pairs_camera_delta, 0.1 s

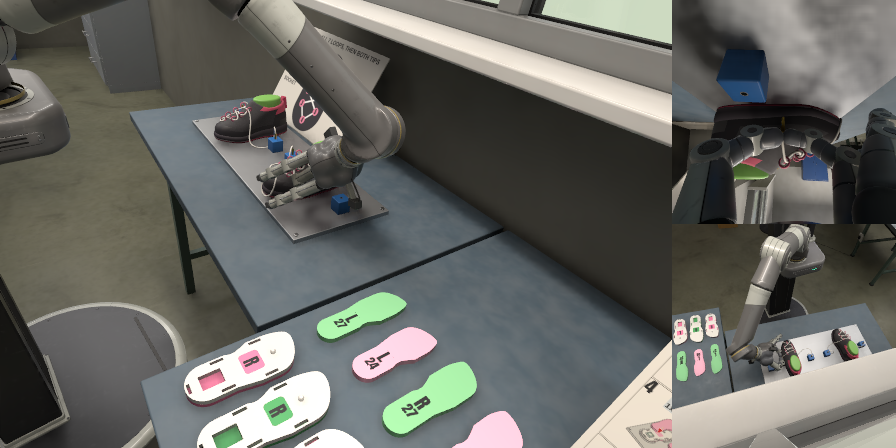R -50 -98 936, -41 20 89, -86 24 -45, 0, tips 0 -13 157, 30 114 166, 0 8 161, -30 115 165. Base. Camera 532, 9 -81 -58

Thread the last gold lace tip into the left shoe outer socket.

position x=+3 y=+2 z=-7 rotation rx=-10.4 ry=+1.9 rz=-4.3 thumb thumb_x=+0 thumb_y=+4 thumb_z=-2 index index_x=+0 index_y=-6 index_z=+4 middle middle_x=+0 middle_y=-7 middle_z=-5 ring ring_x=+0 ring_y=-8 ring_z=+6 | base forward=+0 left=+0 turn_left=+0.0
